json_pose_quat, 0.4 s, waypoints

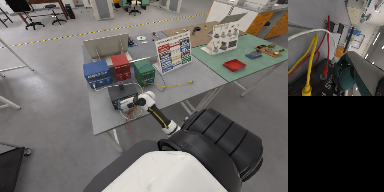R 464 -175 937, 88 9 -47, -17 98 -13, 0, tips 17 40 106, 19 51 107, 6 43 69, -10 41 61, -21 40 55. Base. Head -38 52. Camera 49 -50 1537, 48 -38 -79, -62 -79 0
{"arm": {"position": [0.464, -0.175, 0.937], "rotation": [0.514, -0.108, 0.851, -0.013], "gripper": 0.000, "thumb": [0.017, 0.040, 0.106], "index": [0.019, 0.051, 0.107], "middle": [0.006, 0.043, 0.069], "ring": [-0.010, 0.041, 0.061], "little": [-0.021, 0.040, 0.055]}, "base": [0.000, 0.000, 0.000], "head": [-0.665, 0.907]}

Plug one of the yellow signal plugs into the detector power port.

{"arm": {"position": [0.478, -0.178, 0.938], "rotation": [0.515, -0.109, 0.850, -0.013], "thumb": [0.017, 0.041, 0.105], "index": [0.020, 0.050, 0.107], "middle": [0.006, 0.044, 0.068]}}
